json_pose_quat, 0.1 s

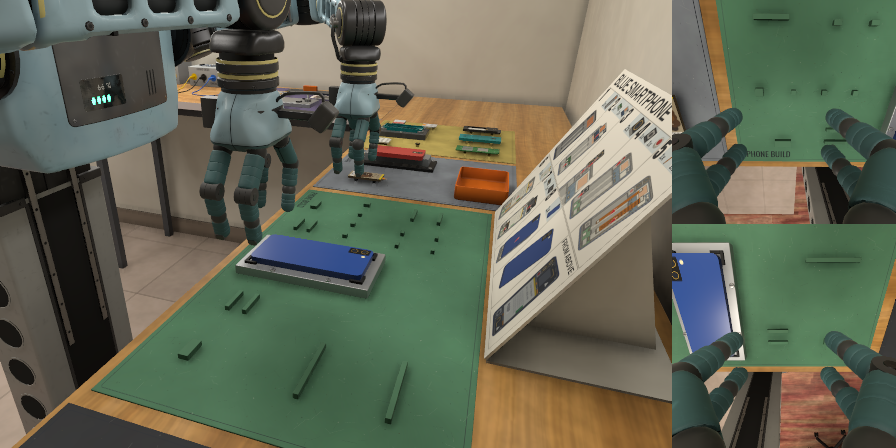R 385 -123 136, 0 0 -100, 1 -100 0, 69, tips 19 -43 131, 19 43 131, -19 43 131, -19 -43 131. L 399 218 99, 0 0 -100, 1 -100 0, 70, tips 19 43 129, 19 -43 129, -19 -43 129, -19 43 129. Base. Camera 619 -554 349, -28 86 -42, 95 32 2
{"right": {"position": [0.385, -0.123, 0.136], "rotation": [0.002, -1.000, -0.005, -0.001], "gripper": 0.069, "thumb": [0.019, -0.043, 0.131], "index": [0.019, 0.043, 0.131], "middle": [-0.019, 0.043, 0.131], "ring": [-0.019, -0.043, 0.131]}, "left": {"position": [0.399, 0.218, 0.099], "rotation": [0.001, 1.000, 0.003, 0.001], "gripper": 0.070, "thumb": [0.019, 0.043, 0.129], "index": [0.019, -0.043, 0.129], "middle": [-0.019, -0.043, 0.129], "ring": [-0.019, 0.043, 0.129]}, "base": [0.000, 0.000, 0.000]}

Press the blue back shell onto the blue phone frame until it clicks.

{"right": {"position": [0.382, -0.145, 0.131], "rotation": [-0.003, -1.000, -0.004, 0.002], "ring": [-0.019, -0.043, 0.130]}}
